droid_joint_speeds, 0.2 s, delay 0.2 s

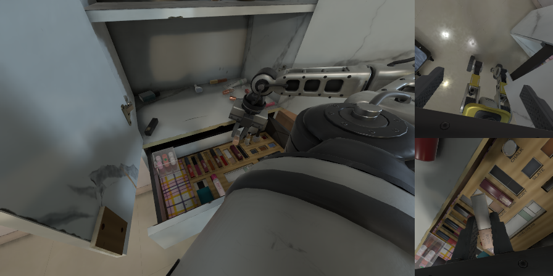R joints 83 115 -96 128 -92 68 -100, 256 -434 940, 17 10 -98, -91 -38 -20, 19. L joints 138 36 -101 89 -50 108 -119, 385 165 1270, 0 -2 -100, 9 -100 2, 110. Torso joints 437. Base. Head -50 45. Camera 92 -62 1312, 45 -54 -71, -77 -64 0

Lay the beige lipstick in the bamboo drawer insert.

[-0.28, -0.52, -0.33, 0.02, -0.98, -0.16, -0.23, 0.85, 0.00, 0.01, 0.00, 0.02, 0.00, -0.01, 0.01, 0.00, 0.003, 0.000, 0.000, 0.00, 0.00, 0.00]
